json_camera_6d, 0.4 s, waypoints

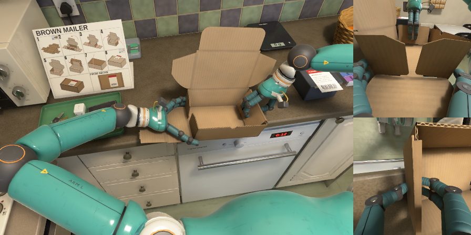R 258 -17 803, -36 63 69, -92 -11 -38, 19, tips 0 -15 143, 12 22 145, -12 21 145. L 46 9 775, 94 6 34, 17 77 -62, 126, tips 0 89 137, 12 -88 138, -12 -88 138. Base. Camera 1617, -5 -62 -79
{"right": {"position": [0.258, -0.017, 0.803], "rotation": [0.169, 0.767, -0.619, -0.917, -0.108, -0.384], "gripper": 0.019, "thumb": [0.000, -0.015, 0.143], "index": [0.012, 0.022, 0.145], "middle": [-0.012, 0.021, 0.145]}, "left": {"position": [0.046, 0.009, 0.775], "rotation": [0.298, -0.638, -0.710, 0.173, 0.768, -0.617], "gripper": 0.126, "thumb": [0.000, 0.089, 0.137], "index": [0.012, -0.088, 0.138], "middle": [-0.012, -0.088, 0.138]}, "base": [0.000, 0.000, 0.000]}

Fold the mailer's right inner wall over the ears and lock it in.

{"right": {"position": [0.256, -0.014, 0.806], "rotation": [0.175, 0.768, -0.616, -0.963, 0.004, -0.268], "gripper": 0.004, "thumb": [0.000, 0.003, 0.135], "index": [0.012, 0.000, 0.137], "middle": [-0.012, 0.000, 0.136]}, "left": {"position": [0.045, 0.008, 0.776], "rotation": [0.297, -0.632, -0.715, 0.169, 0.772, -0.612], "gripper": 0.126, "thumb": [0.000, 0.089, 0.137], "index": [0.012, -0.088, 0.138], "middle": [-0.012, -0.087, 0.138]}, "base": [0.000, 0.000, 0.000]}
